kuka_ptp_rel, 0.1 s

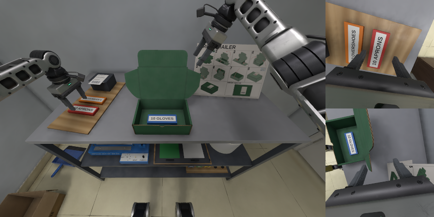R joints 90 17 -51 40 78 -100 -68, 625 -159 261, 12 37 -92, 99 -2 12, 75. L joints 74 53 -70 64 79 -92 -90, 524 424 84, 0 -1 -100, -99 16 0, 76. Torso joints 417. Base. Head 0 46. Camera 121 0 452, 70 0 -72, 0 -100 0

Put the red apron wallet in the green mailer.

L: PTP_REL {A1 -0.01, A2 -0.14, A3 0.02, A4 -0.37, A5 -0.05, A6 0.07, A7 -0.24}
